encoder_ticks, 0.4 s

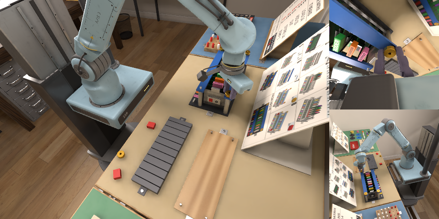R joints -2 33 13 100 -24 56 -47, 567 93 112, 1 0 -100, 77 -64 0, 24. Torso joints 460. Base. Camera 632 -383 567, -37 53 -76, 88 46 -11
2030,2420,2191,3188,1775,2682,1516,24,460,0,0,2048

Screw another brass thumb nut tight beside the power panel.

1919,2429,2039,3161,1879,2693,2010,0,460,0,0,2048
